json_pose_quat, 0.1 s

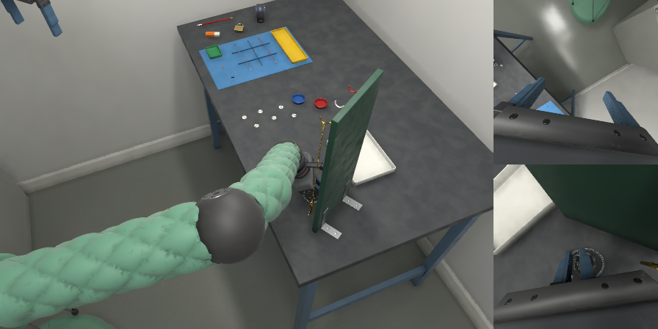R 843 -695 22, 27 -43 -86, -91 -41 -9, 15. L 641 -36 551, 0 0 -100, 0 100 0, 110. Camera 162 -852 1063, 51 31 -80, 46 -89 -5
{"right": {"position": [0.843, -0.695, 0.022], "rotation": [0.105, 0.803, -0.535, 0.240], "gripper": 0.015}, "left": {"position": [0.641, -0.036, 0.551], "rotation": [0.001, 0.001, -1.000, -0.001], "gripper": 0.110}}

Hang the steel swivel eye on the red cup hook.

{"right": {"position": [0.843, -0.691, 0.045], "rotation": [0.110, 0.801, -0.538, 0.238], "gripper": 0.008}, "left": {"position": [0.641, -0.035, 0.551]}}
